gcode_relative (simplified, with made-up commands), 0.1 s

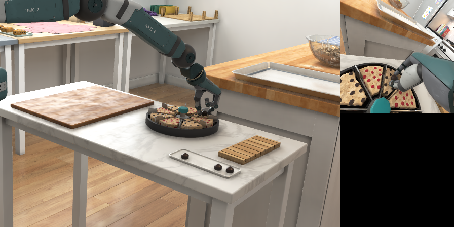R 693 -466 50, 18 13 -98, 58 -81 0, 8, tips 15 30 124, 16 64 125, 6 43 70. Base. Camera -882 -834 534, 91 28 -30, 32 -94 8

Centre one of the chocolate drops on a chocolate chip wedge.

G91 G1 X0.0 Y0.0 Z0.0 A0.0 B0.0 C0.0 S14.2
